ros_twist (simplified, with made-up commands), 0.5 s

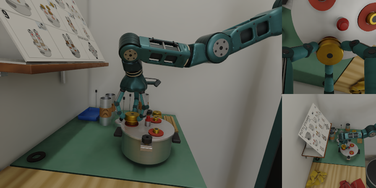R 614 62 144, 0 0 -100, 17 99 -1, 51, tips 0 -32 152, 30 18 152, -29 17 152. Base. Camera 576 568 341, 2 -97 -22, -100 -4 7

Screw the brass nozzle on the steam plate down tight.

twist: {linear: {x: -0.001, y: 0.000, z: 0.001}, angular: {x: 0.01, y: 0.00, z: 1.34}}
gripper: {position: 0.058}
thumb: {thumb_x: 0.000, thumb_y: -0.007, thumb_z: 0.000}
index: {index_x: 0.007, index_y: 0.005, index_z: 0.001}
middle: {middle_x: -0.006, middle_y: 0.004, middle_z: 0.000}
cmd_vel: {linear: {x: 0.000, y: 0.000}, angular: {z: 0.000}}
